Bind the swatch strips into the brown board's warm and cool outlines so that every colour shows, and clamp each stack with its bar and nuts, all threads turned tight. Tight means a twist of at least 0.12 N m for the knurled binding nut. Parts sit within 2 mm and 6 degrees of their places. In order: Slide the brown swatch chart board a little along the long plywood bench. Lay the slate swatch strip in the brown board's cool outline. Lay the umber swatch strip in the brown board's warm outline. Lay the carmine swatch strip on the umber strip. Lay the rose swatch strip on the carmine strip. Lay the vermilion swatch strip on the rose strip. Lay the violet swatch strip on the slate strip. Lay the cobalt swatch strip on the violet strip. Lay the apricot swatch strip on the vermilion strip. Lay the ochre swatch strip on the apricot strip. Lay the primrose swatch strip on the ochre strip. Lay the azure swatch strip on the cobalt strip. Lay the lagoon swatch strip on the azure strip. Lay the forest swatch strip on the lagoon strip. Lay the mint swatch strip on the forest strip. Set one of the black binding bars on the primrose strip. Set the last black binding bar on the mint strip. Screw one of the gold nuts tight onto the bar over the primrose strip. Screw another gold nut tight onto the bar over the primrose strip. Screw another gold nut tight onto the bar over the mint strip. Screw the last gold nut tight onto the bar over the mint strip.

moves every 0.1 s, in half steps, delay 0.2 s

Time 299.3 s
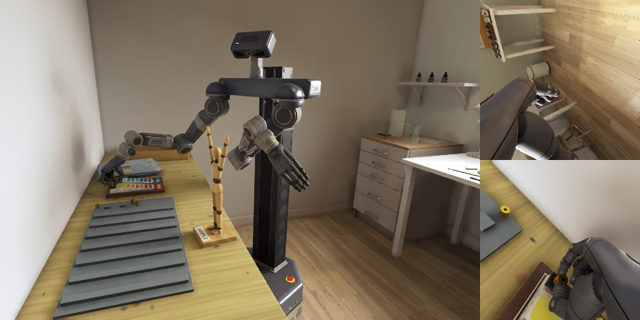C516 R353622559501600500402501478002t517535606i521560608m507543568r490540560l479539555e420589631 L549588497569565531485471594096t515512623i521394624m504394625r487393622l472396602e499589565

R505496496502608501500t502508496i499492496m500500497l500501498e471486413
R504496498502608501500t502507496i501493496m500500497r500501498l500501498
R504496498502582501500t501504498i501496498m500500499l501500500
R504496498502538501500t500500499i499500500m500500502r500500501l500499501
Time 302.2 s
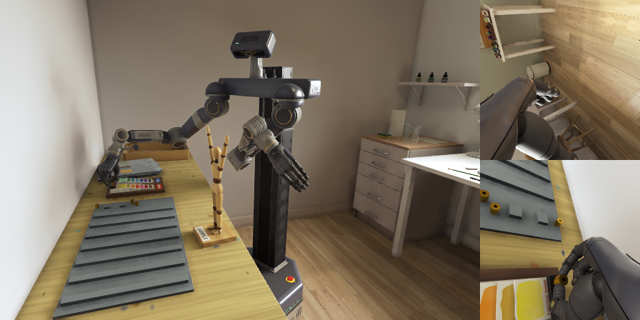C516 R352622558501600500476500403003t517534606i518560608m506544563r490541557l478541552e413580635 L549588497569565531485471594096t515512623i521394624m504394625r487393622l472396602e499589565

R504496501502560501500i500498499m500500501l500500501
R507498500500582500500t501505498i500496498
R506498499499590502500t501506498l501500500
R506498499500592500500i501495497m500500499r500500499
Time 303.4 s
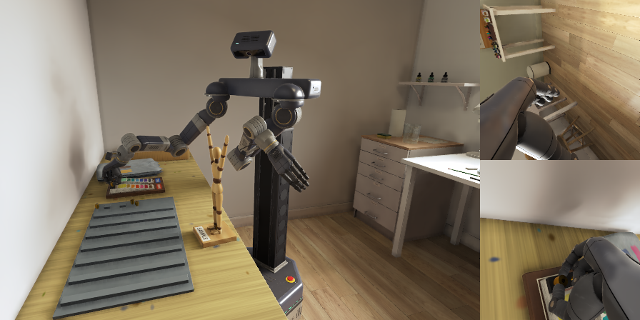C516 R353622558500600499415500553003t517534606i518560608m506545563r490543556l478541551e414587612 L549588496569565531485471594096t515512623i521394624m504394625r487393622l472396602e499589565

R502498501501458498500t501497500i500502499e505506538
R500498503501416498500t501497501i500503499
R502498504500398500500e524516588
R503500502500396500500t500499499
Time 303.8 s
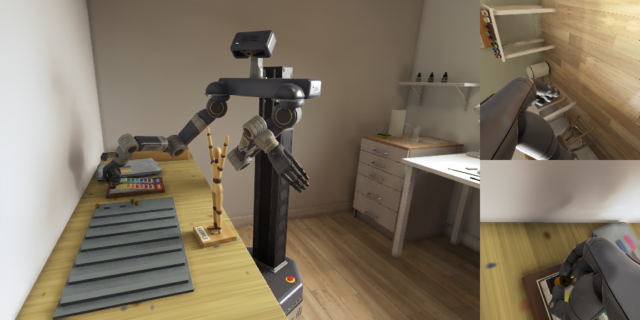C516 R353621558500600500405500531007t518532606i518562607m506545563r490543556l478541551e415588618 L549588496569565531485471594096t515512623i521394624m504394625r487393622l472396602e499589565

R502500501500396500500t500499499m500499504r500498502l500500501
R502500501500396500500m500500506r500499504l500499503e505484562
R500498500500398500500m500500507l501499503
R499498502498402499500t500502501i500498501m500500508r500499508l501498508
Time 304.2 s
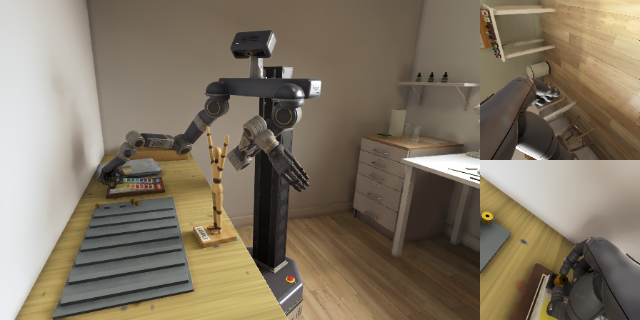C516 R353622558500600501411500455008t518531606i518564607m506544566r490541558l477541552e419588634 L549588497569565531485471594096t515512623i521394624m504394625r487393622l472396602e499589565

R499498502498406499500t500502500i500499500l501498506
R499498502498408499500t500509497i501492497m500500502r500499503l501499503
R501498498498452499500t500502499i500497499m500500501r500500502l501500501e486492482
R503498500500526500500t501509495i502490495m500500498r500500499l501501499
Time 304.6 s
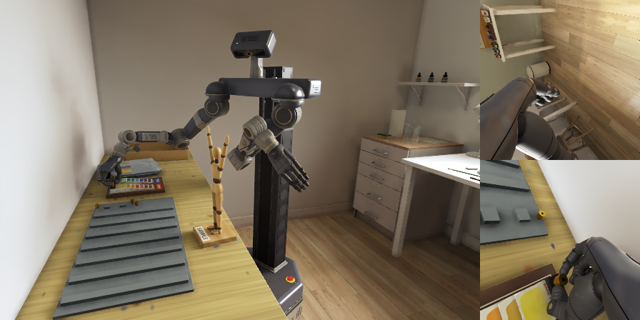C516 R352622558500600501463501407005t518533606i518562607m506544573r490540565l478539559e414580637 L549588497569565531485471594096t515512623i521394624m504394625r487393622l472396602e499589565

R506496502500578500500t502516491i503484491m500500497r500500497l501500497e534538500
R506496502499594502500t502517490i503484490r500500497
R506496499499596502500t502517491i503483490m500500497r500500497l501500497
R507498497500600500500t502514492i501484491m500500497r500500497l500500498
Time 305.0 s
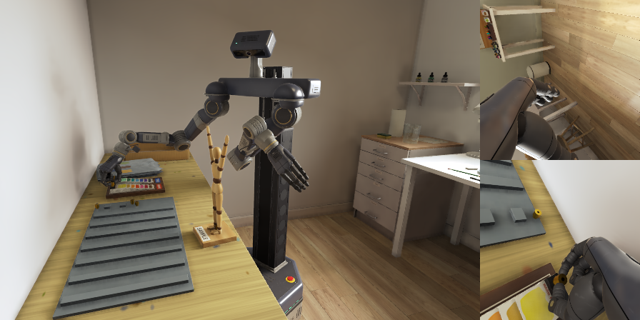C516 R353622559500600500429500430002t518535605i520561607m506544571r490540563l479539557e419587636 L549588497569565531485471594096t515512623i521394624m504394625r487393622l472396602e499589565

R504498498502604501500t502513493i501486492m500500497l500500498e493514441
R501498498502606501500t502511494i502487493m500500497r500501497l500500498
R502498497500608500500t502509495i501489494m500500497r500501497l500501498e472488419
R502498497500608500500t502508496i500491495m500500497l500501498
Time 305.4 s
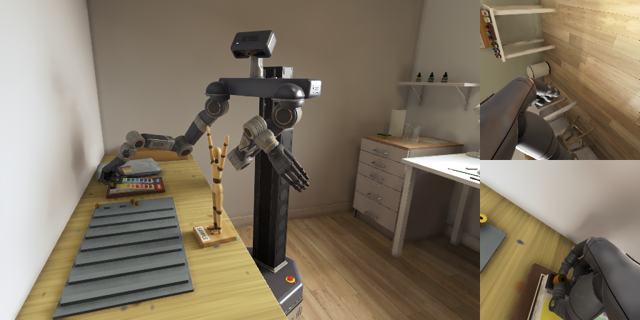C516 R353622558500600499400501509002t517535606i519560608m506544567r490540559l479539554e419591624 L549588497569565531485471595096t515512623i521394624m504394625r487393622l472396602e499589565

R501496498502596501500t501505497i501494497
R501496498502556501500t501502499i501499499m500500501r500500501l500499501
R501496498502506501500t500499500i500501500m500500502
R502498501503452500500t500498501i500503500e505508541
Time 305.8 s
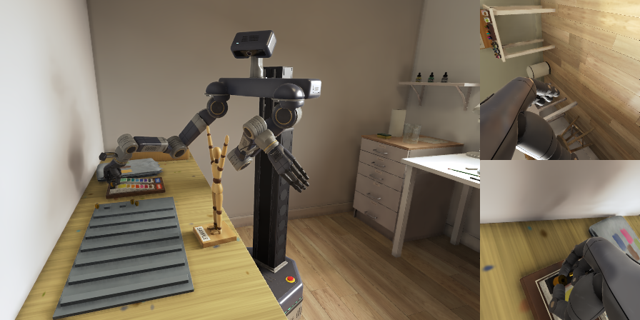C516 R353622558500600500419500559003t517534606i518560608m506544565r490541558l478540553e415587609 L549588496569565531485471594096t515512623i521394624m504394625r487393622l472396602e499589565

R500498503501414498500t500497501i500503500
R500498503500400500500
R502498501500396500500t500499500e524510581
R502500501500394500500t500500499m500500501r500500501l501500501
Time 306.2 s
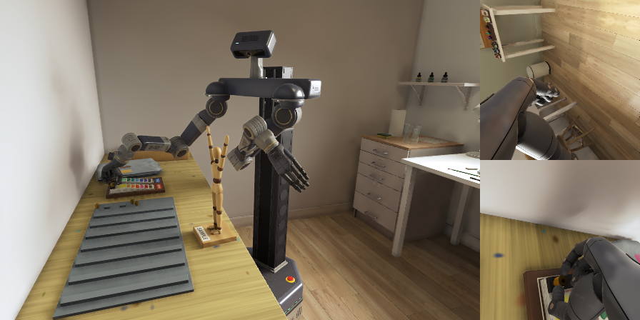C516 R353621558500600500401500510007t517531607i518563608m506544566r490541559l478539554e419590621 L549588497569565531485471594096t515512623i521394624m504394625r487393622l472396602e499589565

R499498502498396499500m500500504r500499504l501500502
R500498500498400499500t500499500i499500500m500500506e489474546
R500498500500404500500t501503500i500497500m500500507r500500506l500500505
R500498500500404500500t501505499i500495498m500500504r500500503l500500504
